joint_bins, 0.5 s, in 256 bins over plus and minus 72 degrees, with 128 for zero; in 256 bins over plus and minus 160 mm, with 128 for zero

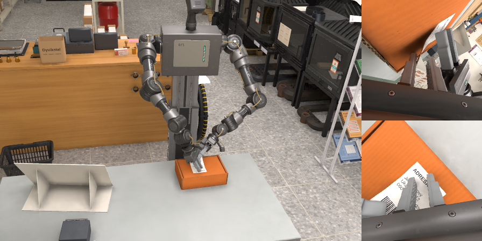R joints 73 2 -118 50 -27 10 -100, 643 8 916, 20 46 -86, 92 -39 0, 20. L joints 36 25 -78 86 2 -19 -11, 565 12 930, 61 -65 -46, 65 8 76, 18. Torso joints 927. Base. Camera 2169 -294 2162, -85 10 -52, 10 99 4

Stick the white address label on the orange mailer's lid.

128 128 128 127 128 129 128 46 125 137 126 137 132 128 127 43 129 128 128 128
